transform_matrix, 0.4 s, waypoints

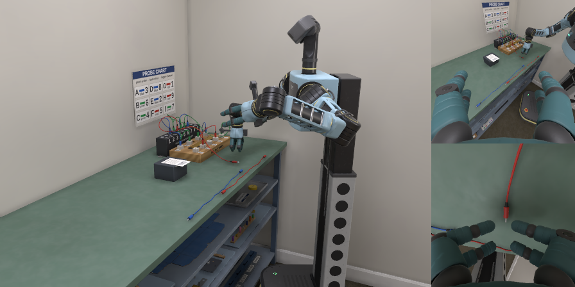R 350 -198 61, 0 1 -100, -20 -98 -1, 21, tips 19 -18 109, 19 19 109, -19 19 109, -19 -18 109. L 361 461 392, 31 -86 -40, -94 -34 0, 112, tips 19 66 131, 19 -66 131, -19 -66 131, -19 66 131. Base. Camera 443 1759 685, 1 -96 -28, -100 -1 0
right matrix: 0.979 -0.203 -0.001 0.350 -0.202 -0.979 0.014 -0.198 -0.003 -0.014 -1.000 0.061; gripper: 0.021; thumb: 0.019 -0.018 0.109; index: 0.019 0.019 0.109; middle: -0.019 0.019 0.109; ring: -0.019 -0.018 0.109
left matrix: 0.135 -0.940 0.314 0.361 -0.381 -0.342 -0.859 0.461 0.914 -0.003 -0.405 0.392; gripper: 0.112; thumb: 0.019 0.066 0.131; index: 0.019 -0.066 0.131; middle: -0.019 -0.066 0.131; ring: -0.019 0.066 0.131
base: 0.000 0.000 0.000

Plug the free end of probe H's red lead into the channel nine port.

right matrix: 0.978 -0.208 -0.001 0.356 -0.208 -0.978 0.001 -0.202 -0.001 0.000 -1.000 0.053; gripper: 0.015; thumb: 0.019 -0.013 0.109; index: 0.019 0.014 0.109; middle: -0.019 0.014 0.109; ring: -0.019 -0.013 0.109
left matrix: 0.136 -0.940 0.314 0.362 -0.381 -0.342 -0.859 0.462 0.915 -0.003 -0.404 0.392
